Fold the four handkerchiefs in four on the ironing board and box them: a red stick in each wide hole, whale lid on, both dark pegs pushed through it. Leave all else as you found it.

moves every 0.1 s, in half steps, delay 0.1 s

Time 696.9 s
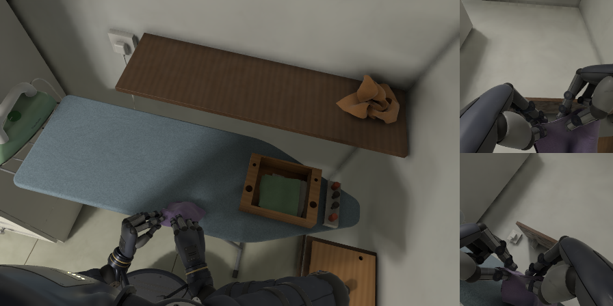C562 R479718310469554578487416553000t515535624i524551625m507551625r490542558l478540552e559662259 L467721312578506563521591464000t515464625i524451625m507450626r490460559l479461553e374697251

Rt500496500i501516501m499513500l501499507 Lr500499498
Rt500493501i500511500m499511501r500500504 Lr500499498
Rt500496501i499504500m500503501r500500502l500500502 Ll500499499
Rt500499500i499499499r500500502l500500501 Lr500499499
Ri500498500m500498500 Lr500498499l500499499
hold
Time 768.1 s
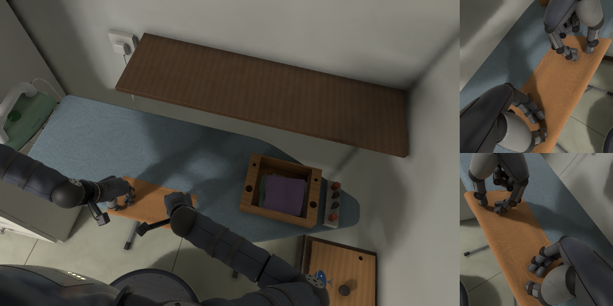C562 R475734318496599488470510595013t515533624i523561626m506560625r490540566l478539559e552670258 L436734327498599487433489427012t515467624i523440625m506440625r490460566l479461560e352644336

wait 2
Rm500501501 L500502500
Ri501500500
Lm500499501
L499502498
hold
Rm499502501 L499502496
R500504494 L498502494m500498501
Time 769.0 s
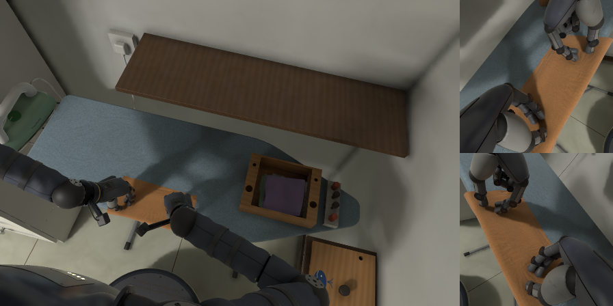C562 R475734318496599488470510595012t515533624i524560625m506560625r490540566l478539559e552670258 L436734327498599488433489427012t515467624i523440625m506440625r490460566l479461560e352644336

R499504492 L497502491
R498504490 L497502491
R498502490 L498502490
R498502490i499500500m501501502 L498502488
Lm501499501
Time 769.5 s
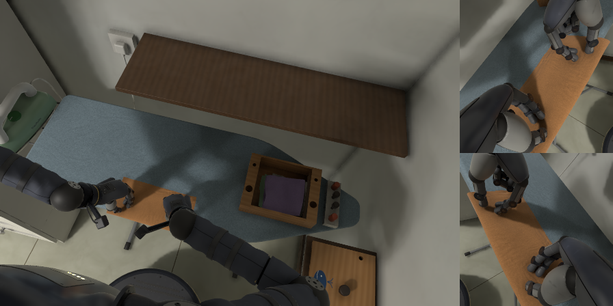C562 R474734317496599488470510595013t515533624i524560626m506561625r490540566l478539559e552671257 L435734325498599488433489427012t515467624i523440625m506439625r490460566l479461560e351645335

R500504496
Lm501500501
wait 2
Rm500502500
Lm499499500
R500504496 L498502494
R500502494 L497502493
R499502492 L497502493
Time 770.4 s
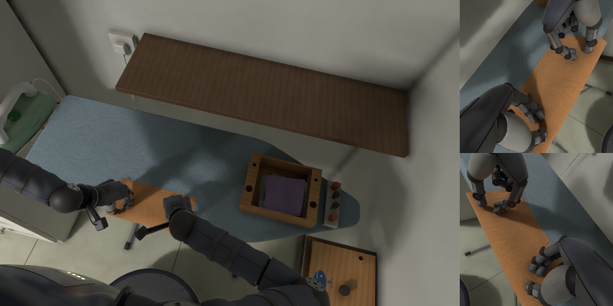C562 R474734316496599488470510595013t515533624i523560626m506562625r490540566l478539559e552671257 L435734324498599488433489427012t515467624i523440625m506439625r490460566l479461560e351645335

R497502493m500500501 L497502493m500500501
R497504493 L498502490
R499502492 L498500490
R499502492m500500501 L497502491
R499502492 L497502493
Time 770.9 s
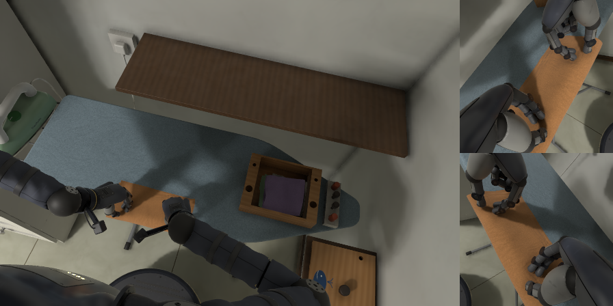C562 R474734314496599488470510595013t515533624i523560625m506561626r490540566l478539559e552671256 L434734322498599488433489427012t515467624i523440625m506439626r490460566l479461560e351646334

L497502493
hold
Lm501500500
hold
Rm501500500
R499498498t500494500i500506500m501507500 L500498500t500507500i500493500m500492499
R502488499t500488500i500513500m501515500 L501488504500502500500t500513500i500487500m500484499
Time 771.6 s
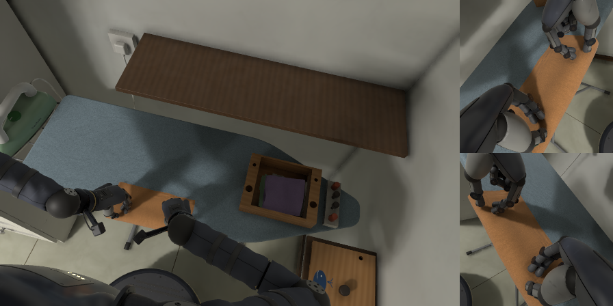C562 R474734314496599488470510595013t515533624i523560626m507561626r490540566l478539559e553671256 L434734321498599487433489427012t515467624i523440625m507439625r490460566l479461560e350646334

R505476502m500516500 L501474508
R508466505m499507500 L500464513m500493500
R511462502503498501500t500497500 L499462515500502500500
R514464497509498501500m499498500 L499460520498508501500m499502500e494454513
R516468492517498504500m500498500 L499458522496516501500e497442516
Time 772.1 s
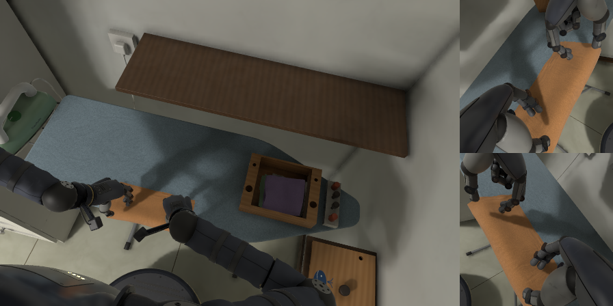C562 R476726314496599489470509595038t515521624i523573626m506574626r490540566l478539559e556667255 L434726324497599487431489428038t515479624i523427625m507425625r490460566l479461560e348639336

R521472488524500508500 L502460523494522502500
R525474482529500508500 L502462523493524503500
R528474479529500508500 L501462525493524503500
R532478477529500510500 L502464527493526503500e508442510
R536482476529500510500 L502466529493526503500e509448507
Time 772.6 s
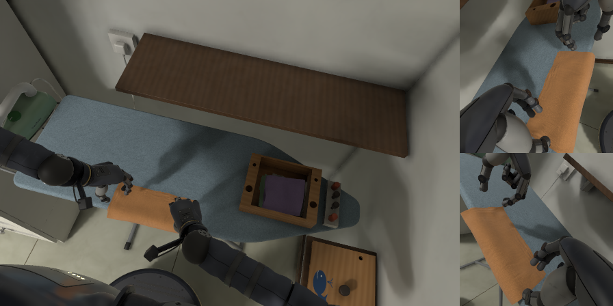C562 R482718311489598513470484594038t515521625i523573626m506573626r490540566l478539559e564658238 L434715330492598483418484445038t515480624i523427625m506426625r490460566l479461560e349622340

R535486474529498508500 L504470528494524502500e509456507
R533490475526498507500 L503474526494520502500e506466504
R528496479519498506500 L502480523494518502500e505478502
R522500483514500503500 L502486516496514501500e503490501
R515500490510500503500 L502492510498508501500e498494501
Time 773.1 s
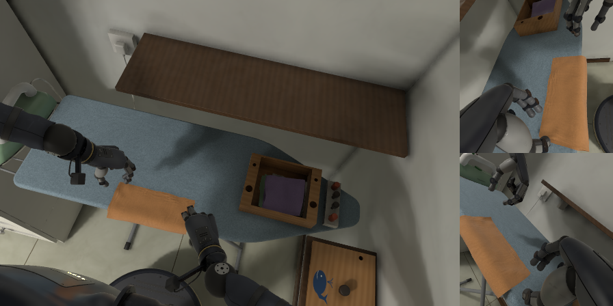C562 R491715305482592535470461587038t515521625i523573626m506573626r490540566l478539559e567648223 L435708337486597480409480463038t515480624i523427625m506426625r490460566l479461560e351614341

R507500495 L500496506e500498500
R502500499502500499500
hold
hold
hold
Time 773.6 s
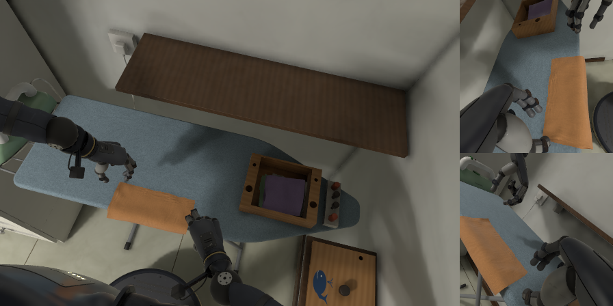C562 R492715304481591538470458586038t515521625i523573626m506573626r490540566l478539559e567647222 L435708338486597480408479466038t515480624i523427625m506426625r490460566l479461560e351614341

R502508493507500502500t500494500i500506500m500507500 L506498500499508503500e510498505
R503516484515500505500t500493500i500507500m500508500 L515496501498516505500e518504508
R502522478519500506500 L524492502498520505500e528506511
R502526476522500507500 L530492501496524508500e540500515
R502530476526498507500 L534492500496530508500
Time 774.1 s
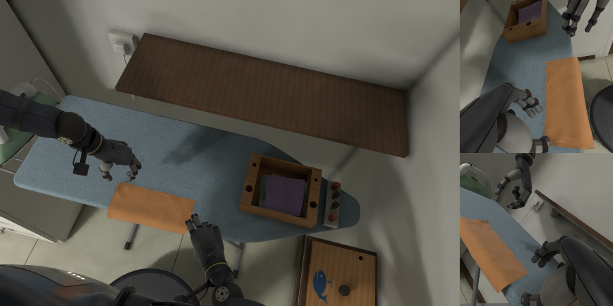C562 R493719300478584550472446579051t515514625i523580626m506581626r490540566l478539559e564650216 L439706339478596480405475480038t515480624i523427625m506426625r490460566l479461560e357614343

R500534477529498508500 L539494501496532508500
R497532482529498510500 L540494500495532508500
R495532487529498510500 L542496499495532510500
R495532493526498507500 L544498498497532510500
R497532497522498507500 L545500496499530509500
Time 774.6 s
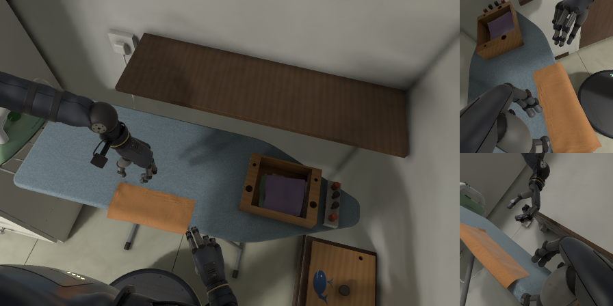C562 R492728297471566569477425562052t515514625i523580626m506581626r490540566l478539559e558660214 L450705339465592485406466510038t515480624i523427625m506426625r490460566l479461560e373616347

R494534502517498504500 L547500495499528509500
R488538509512498504500e487522505 L549502494499528509500e577508501
R486536514510498505500e468544512 L551504494499530509500
R485534516512500504500 L551504494502530510500
R483528517511500502500 L552506491502528510500
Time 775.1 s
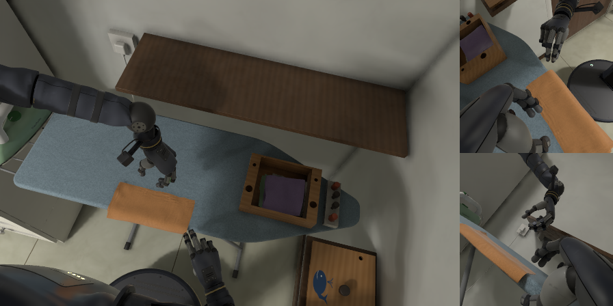C562 R489737300467554577479416550052t515514625i523580626m506581626r490540566l478539559e550671218 L463705338454589496416458535038t515480624i523427625m506426625r490460566l479461560e394620346

R482518515510498503500e479530525 L552506489501526508500
R483510517507500502500e488520526 L549506488501524508500
R484504521e493514522 L546508491502520506500
R482500522500500500500 L545512490504518505500e554536478
R482500522 L544514488504518505500e552544474
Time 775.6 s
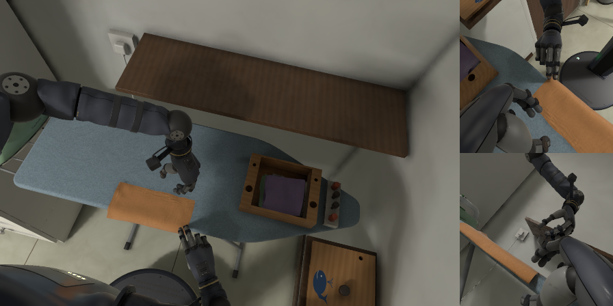C562 R484739305466550580480413546052t515514625i523580626m506581626r490540566l478539559e546677223 L476707335448585508429452551038t515480624i523427625m506426625r490460566l479461560e413626341

R483498523 L538516488503514503500e544540475
R486498520 L531514491503512503500e540534476
R490500514 L523512493501510504500e530528478
R493500511 L518508496501506502500e522518483
R496500506 L509504497e510510492
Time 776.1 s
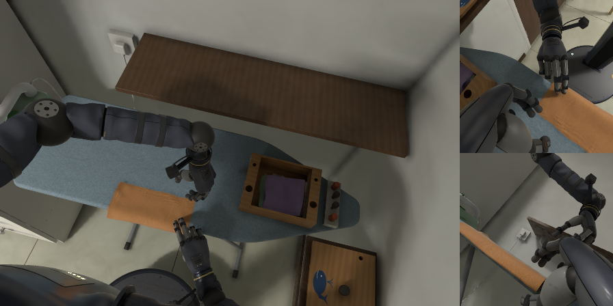C562 R481739310466550579480413546052t515514625i523580626m506581626r490540566l478539559e544679226 L484711333446583515436449557038t515480624i523427625m506426625r490460566l479461560e422634335

L501502497502502499500
L498500501
hold
R500500500
hold
Rt500506500i500496500m500495500
R500498500t500507500i500495500
